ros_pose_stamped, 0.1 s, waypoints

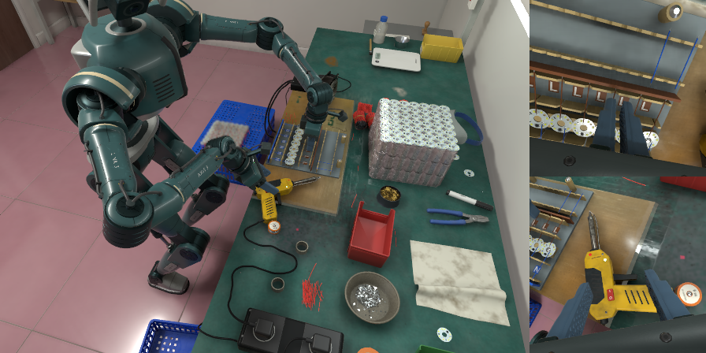R 438 -138 100, 55 31 -78, 48 -87 -1, 62. L 537 94 49, -3 0 -100, -7 -100 0, 7. Base. Camera 550 -822 868, -12 67 -73, 98 19 1
right_pose: {position: {x: 0.4381, y: -0.1380, z: 0.1005}, orientation: {x: -0.913, y: -0.235, z: -0.323, w: 0.087}}
right_gripper: {position: 0.0625}
left_pose: {position: {x: 0.5367, y: 0.0945, z: 0.0493}, orientation: {x: 0.999, y: -0.033, z: -0.015, w: 0.000}}
left_gripper: {position: 0.0070}
base: {forward: 0.0000, left: 0.0000, turn_left: 0.000}

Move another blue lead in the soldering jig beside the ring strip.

right_pose: {position: {x: 0.4387, y: -0.1374, z: 0.1007}, orientation: {x: -0.912, y: -0.235, z: -0.324, w: 0.086}}
left_pose: {position: {x: 0.5811, y: 0.0615, z: 0.0446}, orientation: {x: 0.999, y: -0.035, z: 0.002, w: 0.002}}
left_gripper: {position: 0.0085}
base: {forward: 0.0003, left: -0.0001, turn_left: 0.000}
